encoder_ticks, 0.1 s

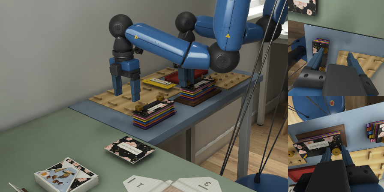R joints -55 12 94 0 -106 -124, 328 133 73, 0 0 -100, 2 100 0, 34. L joints 33 0 114 0 -114 57, 369 401 100, 0 0 -100, 100 0 0, 75. Torso joints 666. Base. Camera -392 1066 504, 66 -65 -38, -71 -70 -6
1427,2186,3117,2048,839,636,34,2419,2051,3343,2047,749,2698,75,666,0,0,2048

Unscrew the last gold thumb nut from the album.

1428,2187,3118,2049,838,948,34,2419,2051,3343,2048,749,2698,75,666,0,0,2048
